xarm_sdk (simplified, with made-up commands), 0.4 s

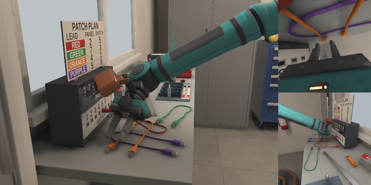R 675 107 33, 32 73 -60, -91 41 0, 33. Camera 526 750 349, 11 -95 -27, -99 -11 -2
arm.set_servo_cartesian([674.8, 106.6, 33.2, 179.6, 52.8, -114.5])
arm.set_gripper_position(253)

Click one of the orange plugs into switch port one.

arm.set_servo_cartesian([680.7, 118.7, 16.9, 179.6, 52.8, -114.5])
